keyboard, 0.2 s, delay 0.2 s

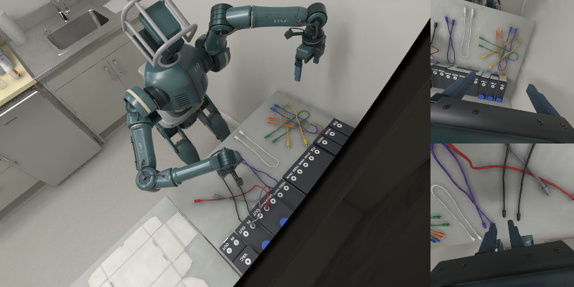R -106 926 473, -6 95 31, -79 15 -60, 25. L 237 667 741, 0 100 0, 72 0 70, 110. Base. Camera 1039, -16 82 54, 98 19 0

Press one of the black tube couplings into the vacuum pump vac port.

R> a1 f15 w3 e1 j1
